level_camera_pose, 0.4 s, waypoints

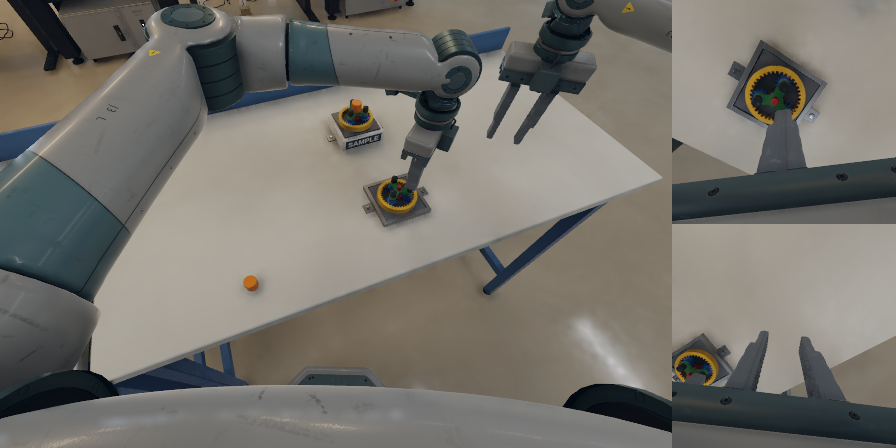R 351 427 496, 0 100 0, 94 0 -33, 43. L 163 499 424, 0 100 0, 49 0 87, 0. Base. Camera 565, 0 84 54, 100 0 0
R588607374500600500594500467043 L541625356500600500549500587000 B500500500

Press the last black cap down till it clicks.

R588607374501600500594499467043 L541623356500600500549500587000
